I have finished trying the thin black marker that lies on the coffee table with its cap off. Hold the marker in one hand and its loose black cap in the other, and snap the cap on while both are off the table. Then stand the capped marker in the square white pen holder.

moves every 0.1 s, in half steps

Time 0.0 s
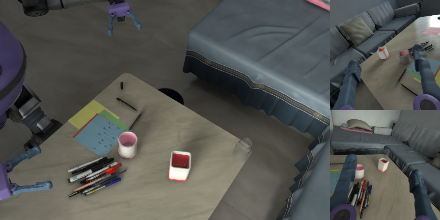C552 R437714361588507546546504411100e310718351 L480713509528512405404511473100e388709537

R500500500500500500460 L500500500500500500461
R502502505498498499460 L499508497501498503500
R504506512493496497460 L498520495505494504460
R510512523487494495460 L496540490510488508461
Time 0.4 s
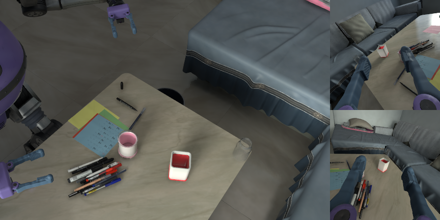C552 R437715363588508548548500412061e310718352 L480716508531515406405510471054e387709537

R514518534479492494461 L493558484514482514500
R518522542473490491500 L490572481517478517500
R518522546472488489500 L490580481519476518500
R519522549471488491500 L491582479520476519500
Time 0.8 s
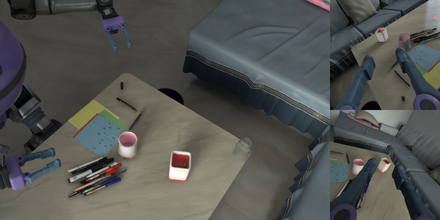C552 R441720372584511553554480418032e315719353 L478732504543531415410503456042e377710532

R519524549471488491500 L489582478520476519500
R520524547470488490500 L488582480520474519500
R518526546470488490500 L488580480520474521500
R518524546471488491500 L488582480520476521500
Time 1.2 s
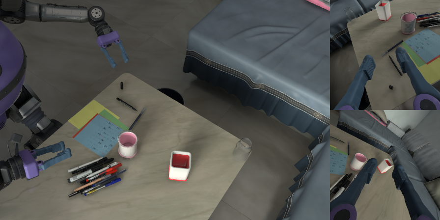C552 R446725383580518557559458430032e321720354 L475750499551550430420498440042e369710526

R517524548471488491500 L488582480520476519500
R520524547471488491500 L488582480520476519500
R520524547471488491500 L488580480520476519500e486514454
R518524546471488491500 L488578482520476519500
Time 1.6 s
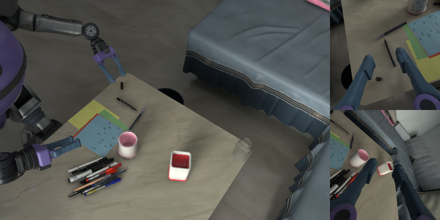C552 R450730393577525559561441447032e327720356 L473768495554566449433498426042e365712518

R517522543473488491500 L488574482519476518500
R514520534479490494500 L491562486515482517500e499514459
R510512523485492494500 L494544489511488511500e503506486
R505508515491496496500 L495524496507492505500e501500503
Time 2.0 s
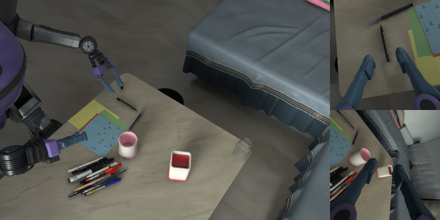C552 R453734400574530561560431461032e333720357 L471780492553576463443500418042e365715510

hold
L500500500
hold
L500500500500500500487
L503506499
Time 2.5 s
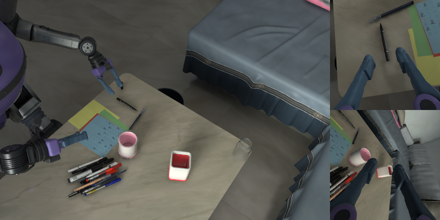C552 R453734400574530560560430461032e333720357 L471781492553576464443500418040e365715511

L506514496500500500482
L514526493
L520540488
L520544487
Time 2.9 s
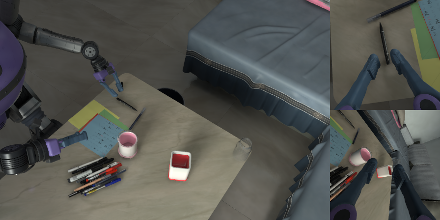C552 R453734400574530560560430461032e333720357 L474786490553576463443500418022e369717509

L518540488
L514534491
L511526494502500501497
L506518496
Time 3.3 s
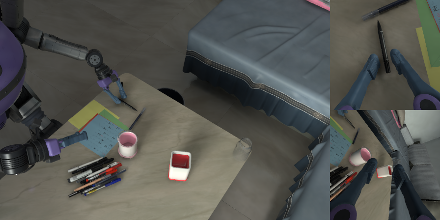C552 R453734400574530560560430461032e333720357 L477794488553577464443500418022e374719507

L503510497
L501508498
L501508498500500500490
L501508498499500502490
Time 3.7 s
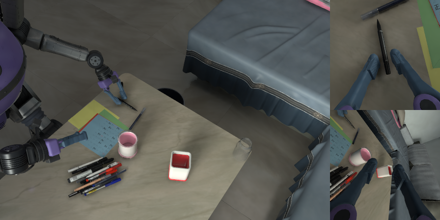C552 R453734400574530560560430461032e333720357 L477795488553577464443501418022e375720507

L501508498499500502490
L499508497500500500492
L499506497498500499487
L499506497
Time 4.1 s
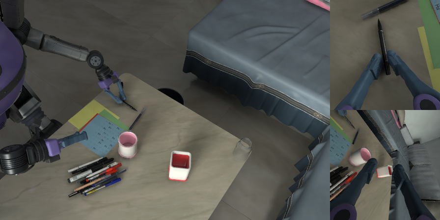C552 R453734400574530560560430461032e333720357 L477795488553576464443500418008e375720507

hold
hold
hold
Re503494482
Re505486465
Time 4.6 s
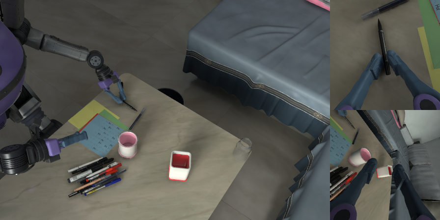C552 R453734400574530560560430461032e333720356 L477795488553576464443500418008e375720507

Re506484464
R504504506496498499500 L499500497
R507510516490496498500 L499490497
R512514530481492494500 L499466497
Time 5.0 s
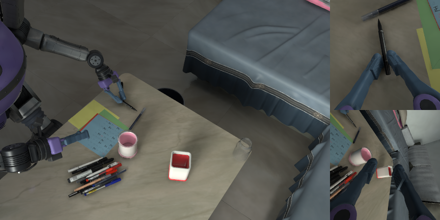C552 R454735403573533560560428466032e335718352 L477793488553576464443500418008e374720507

R516520541474488490500 L498442495499502502500
R520526547470488488500 L497432480495504507500e486494509
R523528550470488490500 L493434463489508511500
R522528552468486489500 L490440440484512513500
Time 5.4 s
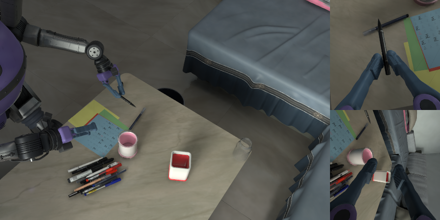C552 R459741413570540559556418489032e343718356 L476779482547577458440493420008e372719508

R520528551468486489500 L487446424480516518500
R520526551468486489500 L488450418479516520500
R522526552468486489500 L486450417477518521500
R521526549470488490500e541490527 L487450415477518521500
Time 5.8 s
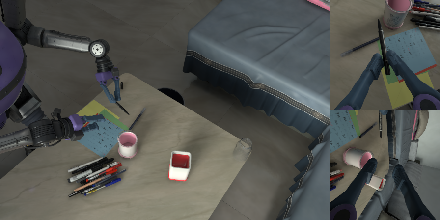C552 R464747424568549555549414516032e352717362 L473768464529575441434471431008e376720507

R518524546471488491500e541488521 L486452417478516522500
R514518534477492493500e534488512 L487452419479516520500
R511512522484494496500e526490506 L487454426480516518500
R504506510493496497500e514494503 L491466442484512513500
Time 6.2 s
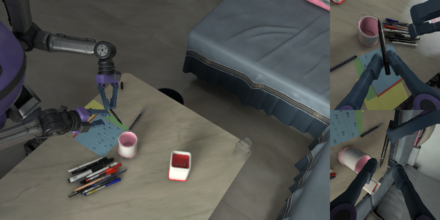C552 R467750431567554552543416532032e359714365 L469758447511568428432452444008e384723503

Re504498501 L493478463490508509500
R500500500 L497488481494504504500
hold
hold
hold
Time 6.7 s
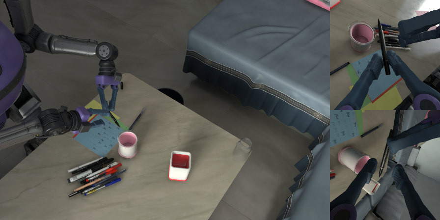C552 R467751431567553552543415532032e360714365 L469755443507566425432448448008e387723502

Re504498495
Re510492485
Re515486478
R502502501500502500495e513488484
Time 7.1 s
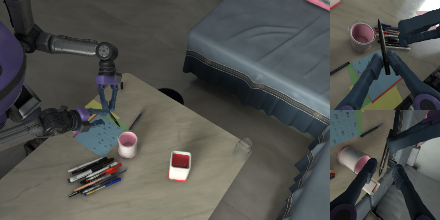C552 R467750431567553552543415532032e362713362 L469755443508566425432449448008e386723502

R505508504498504499500e506498507
R506510507e502504516
R505506504e507496503
Re514488486
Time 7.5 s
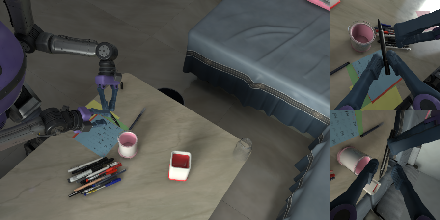C552 R468752432568553550543415532027e363712363 L469755443508566425432449448008e386723502

R504502501500502500496e516488487
R512512509498504499500e515496510
R517518516498504499500e514498525
R511512511e518490509
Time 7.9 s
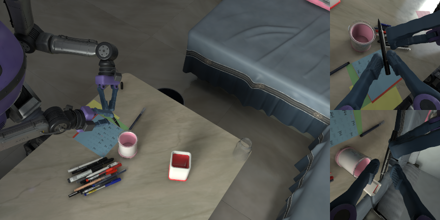C552 R471755434569554548543416532023e366710364 L469755443508566425432448448008e386723502

Re520482487
Re522478477
R502500501e523478481
R509506506e520484497
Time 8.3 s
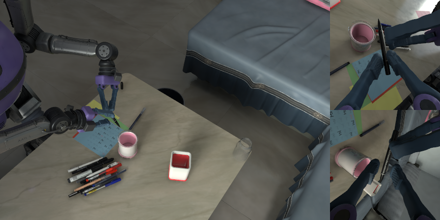C552 R472755434570554548543416532023e371706361 L469755443508566425432449448008e386723502

R513510510e518492514
R512510509498502499500e511496515
R507506505e506496511
R503502503500500500500e504498506
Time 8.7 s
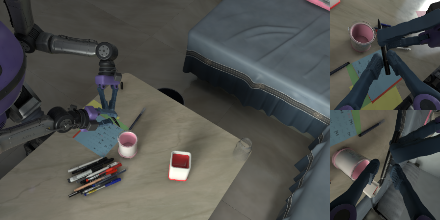C552 R474756436570554547543416532023e374705363 L469755443508566425432449448008e386723502

Re502500501
hold
R500500500500500500477
hold
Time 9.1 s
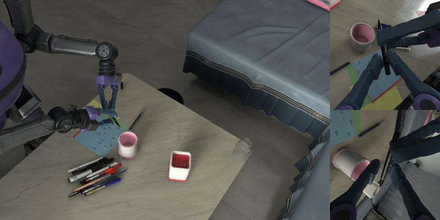C552 R474757436570554547543416532013e374705363 L469755443508566425432449448008e386723502

hold
hold
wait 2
L500500500499500502518
hold
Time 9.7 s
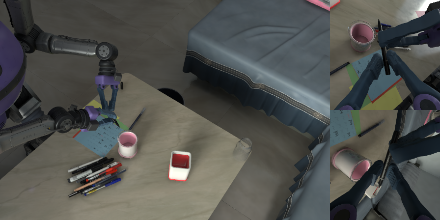C552 R474757436570554547543416532009e374705364 L469756443507566425432448448010e387723502

L500500500500500500500
hold
L501496503
L501488507
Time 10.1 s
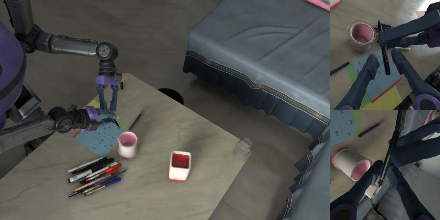C552 R474757436570554547543416532009e374705364 L469755444507566425432448448026e387723502

L505480515500500500507
L507474526501500498500
R501500496498498499500 L507480537503496497513
R505498493495496496500 L506496550507494494500
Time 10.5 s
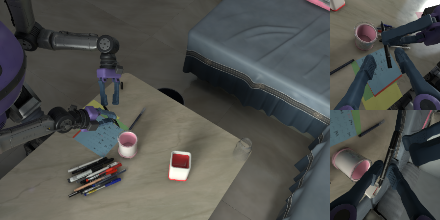C552 R474757436570554547543416532009e374704363 L470751449509567426432449446039e387723505

R510498485489494489500 L502512559508492490500
R515496478483492484500 L500526565510488487500
R517494473480490481500 L498534568512486487500
R519494469477488478500 L500536571512486487500
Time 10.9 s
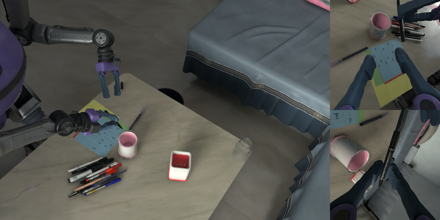C552 R477756431573552545532416544009e375703361 L471755463521570432433459438039e380720509

R522496468475488477500 L500536571512486486500
R521494470477488478500 L498536570512486486500
R521494470477488478500 L498536570512488486500
R520496467477488478500 L500534571512488486500
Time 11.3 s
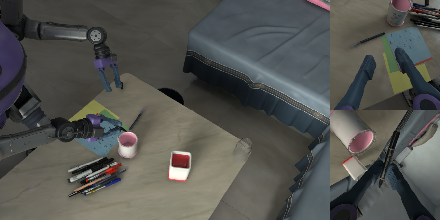C552 R481755424577547543513422562009e376701359 L471763479535573441436473428039e371718511

R520494467477488478500 L500534571512486487500
R521494470475488477500 L498536568512486487500
R521494470475488477500 L500536569512486486500
R521494470477488478500 L500534571512486486500
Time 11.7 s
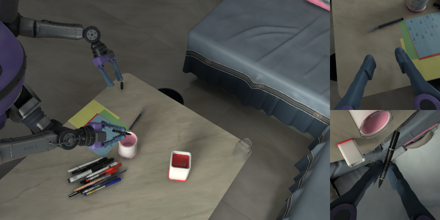C552 R486753417580542542494435576009e377700358 L471771494548573451441486420039e366715511

R519494469476488480500 L498532568512486487500
R520494471476488480500 L497532566512488487500e488492504
R521496470477490478500 L499528556511490489500e491494505
R520494471478490478500 L500518539507492492500
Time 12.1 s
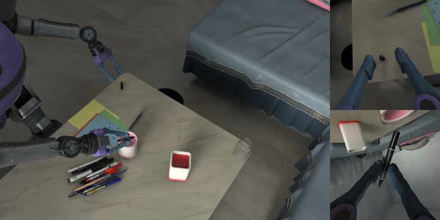C552 R490752411583537542477453585009e377699358 L471777508559571462448497415039e364714512

R514496475481490482500 L500510522504494495500
R511496483487494488500
R506500490492496493500 L499500502
hold
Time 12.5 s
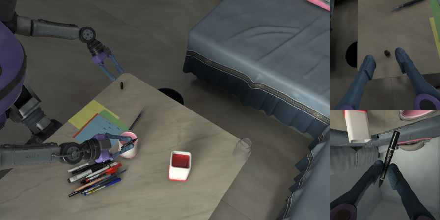C552 R492752407584533543468465588009e378699359 L471779511561571465450500413039e363714512

L500500500
hold
hold
L503506499500500500496
L506516496500500500492
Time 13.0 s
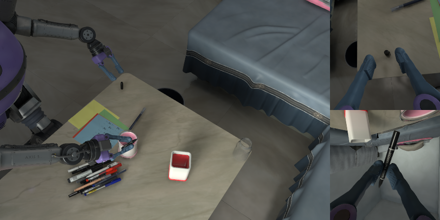C552 R492752406584533543468465588009e377700359 L471779511561571465450500413038e363714512

L509526493
L512534492500500500496
L514536491
L514532491
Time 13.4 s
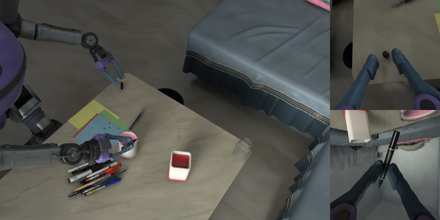C552 R492752406584533543468465588009e378700359 L473786509561571465450500413027e368716510

L512526492
L509522495
L508514497
L505508498
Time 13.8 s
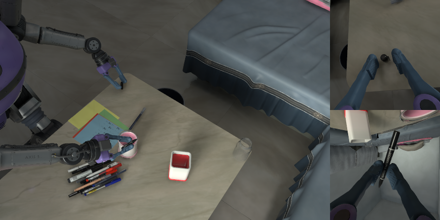C552 R492752406584533543468465588009e378700359 L476791508561571465450500413027e371718509

hold
hold
L500498500500500500473
hold
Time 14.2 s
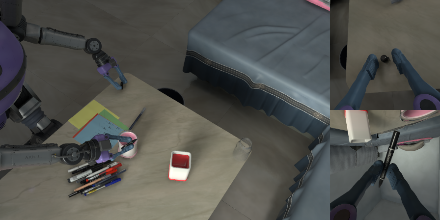C552 R492752406584533543468465588009e378700359 L476791508561571465450500413027e372718509

L500500500
hold
hold
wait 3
L500492500
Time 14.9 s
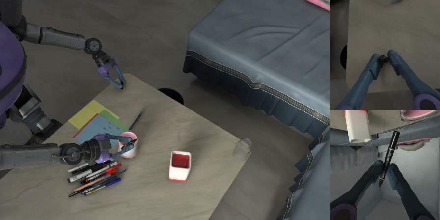C552 R492752406584533543468465588009e377700359 L476791508561571465450500413013e372718509

L501480498
L500460494499502502500
L504444484499504502500
L510438463500506504500
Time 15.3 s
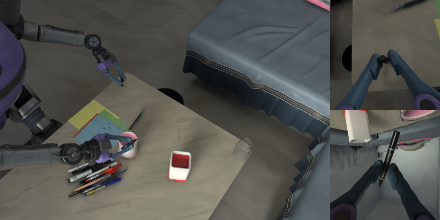C552 R492752406584533543468465588009e377700359 L476783506560571464449500414013e369717510

L517442440501510509500
L522448425499512513500
L523452416499514513500
L522454412499514513500
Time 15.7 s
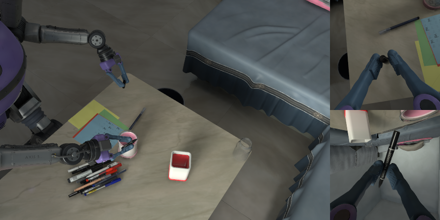C552 R492752406584533543468465588009e378700359 L480771491551576460442496419013e373719507

L524456413501514513500
L525456411501514513500
L524454413499514514500
L524454413499514514500
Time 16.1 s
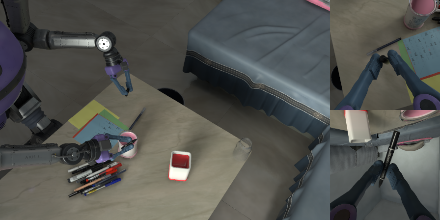C552 R492752406584533543468465588009e377700359 L485761471539581455435490425013e384723502

L524456413501516513500
L522454412501516513500e577508475
L522454412499514513500e579504469
L524456413499514513500e580498461
